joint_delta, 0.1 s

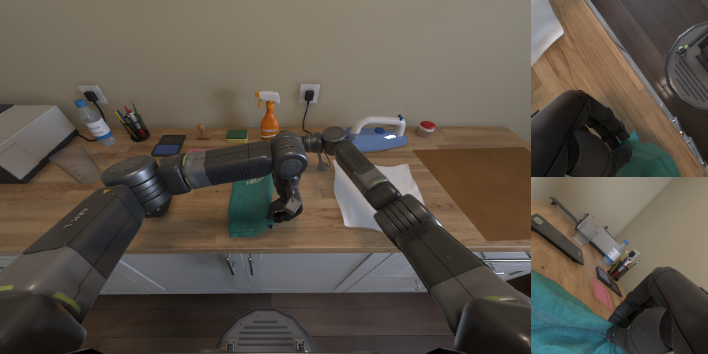R joints 55 16 -43 50 113 -60 -87, 606 -19 998, 21 57 -79, 7 80 59, 0, tips 13 37 125, 18 52 126, 3 51 127, -12 47 122, -28 49 109. L joints 73 8 -80 96 73 -97 -3, 358 -19 997, 0 58 -82, -3 81 58, 0, tips 16 -42 123, 20 -57 125, 4 -55 125, -13 -51 121, -27 -53 109. Torso joints 391. Base. Head 0 48. Camera 72 -1 1481, 67 0 -74, 0 -100 0

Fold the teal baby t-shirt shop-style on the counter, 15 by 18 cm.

R493505511481507484472500t504525489i501486494m501491495r500500500 L492478490476486512499500t501486494i500511496m501504498r500500500l500500500 B500500500 E499499
